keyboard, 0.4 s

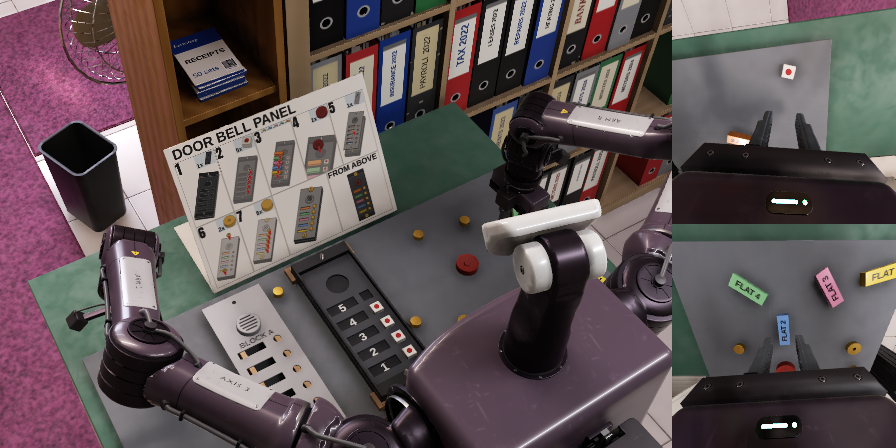R 341 1359 1136, 0 100 0, 58 0 -82, 33. L -336 1360 849, 0 100 0, -32 0 95, 33. Base. Camera 1441, 0 77 64, 100 0 0

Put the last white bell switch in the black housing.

L> a50 f1 s14 e1
